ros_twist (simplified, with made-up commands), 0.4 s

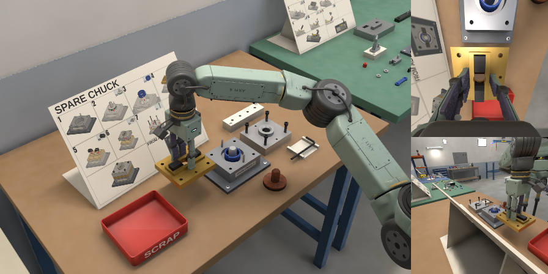R 767 212 116, 0 0 -100, -100 -1 0, 40. Base. Camera 81 730 880, 59 -51 -63, -66 -75 -1

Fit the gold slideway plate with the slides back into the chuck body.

twist: {linear: {x: -0.022, y: -0.182, z: 0.050}, angular: {x: 0.00, y: 0.00, z: 0.00}}
gripper: {position: 0.000}
cmd_vel: {linear: {x: 0.000, y: 0.000}, angular: {z: 0.000}}
